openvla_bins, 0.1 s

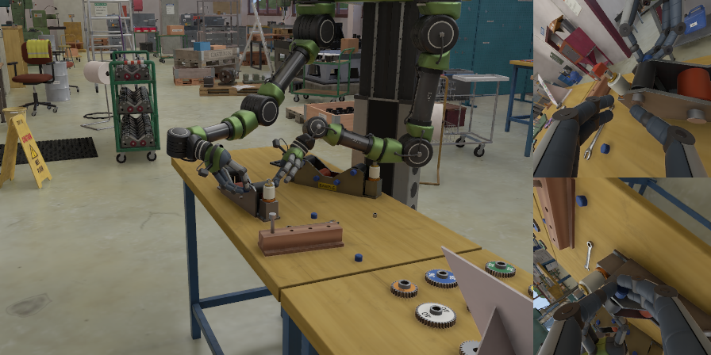R -73 32 1570, 65 75 14, -64 44 64, 6, tips 0 -15 145, 12 2 144, -12 13 146. L 43 8 1617, -35 60 -72, -55 50 68, 22, tips 0 20 146, 12 -19 147, -12 -19 147. Base. Camera 595, 0 -95 -30

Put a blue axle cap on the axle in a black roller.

129 128 128 128 128 128 0 128 128 128 128 128 128 128 128 128 128 128 128 128 128 128 46 128 128 128 128 128 128 128 128 128 128 128 128
